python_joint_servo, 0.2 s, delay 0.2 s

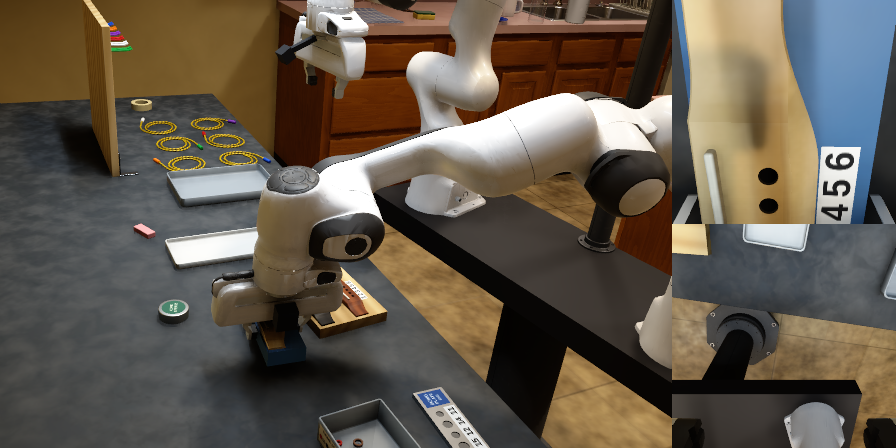R joints 6 -20 6 131 2 68 11, 496 -265 326, 0 0 -100, 0 -100 0, 80. L joints 9 60 19 61 -8 59 -81, 784 69 50, -3 -17 -99, -97 23 -1, 60. Camera 1243 836 693, -53 -72 -45, -83 56 8
right.servo_j([0.106, -0.346, 0.097, 2.294, 0.035, 1.193, 0.184])
right.gripper.move(0.080)
left.servo_j([0.150, 1.042, 0.332, 1.072, -0.135, 1.035, -1.420])
left.gripper.move(0.060)

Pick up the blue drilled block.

left.servo_j([0.181, 0.958, 0.276, 1.126, -0.081, 0.994, -1.072])
left.gripper.move(0.050)
